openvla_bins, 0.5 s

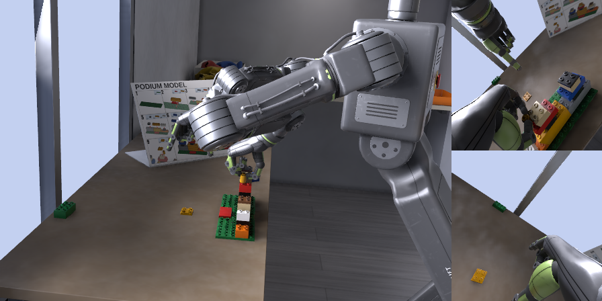R -99 -2 1429, -6 96 26, -97 -12 20, 72, tips 15 -12 123, 15 106 124, 6 43 74, -10 41 66, -21 39 59. L 43 75 1357, -8 95 31, 92 19 -35, 5, tips 18 -32 107, 19 -58 106, 7 -45 63, -10 -43 56, -22 -42 51. Base. Camera 1293, 6 -96 -27

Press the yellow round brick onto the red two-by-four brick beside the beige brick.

128 128 128 128 128 128 191 128 128 128 128 128 128 128 128 128 128 128 128 128 128 128 128 132 129 128 128 128 0 129 123 125 129 132 124 128 128 127 128 128 128 128 128 128 128 128 128
